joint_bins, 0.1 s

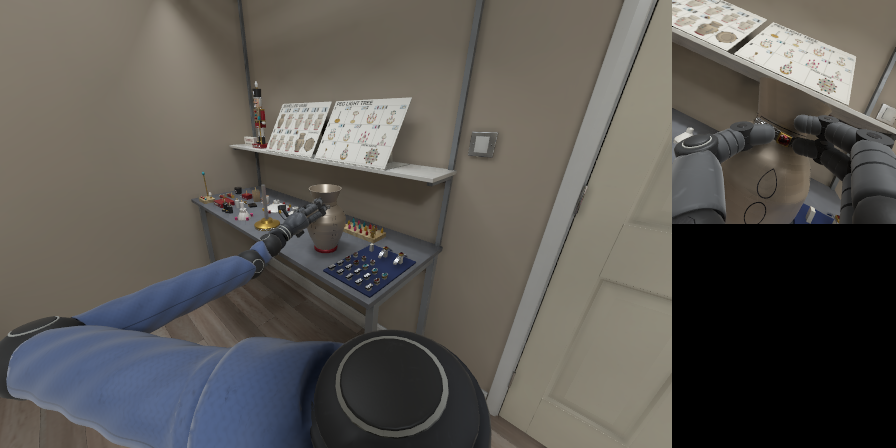R joints 79 -4 99 109 -22 4 -10, 451 -985 967, -26 -93 27, -86 35 37, 21, tips 0 -22 159, 15 21 160, -15 21 160. Torso joints 432. Base. Head -72 22. Camera 84 -94 1285, 28 -88 -38, -95 -31 0

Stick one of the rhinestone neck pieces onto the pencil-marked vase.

128 128 128 128 128 128 128 36 128 128 128 128 128 128 128 128 128 128 128 128 128 128 128
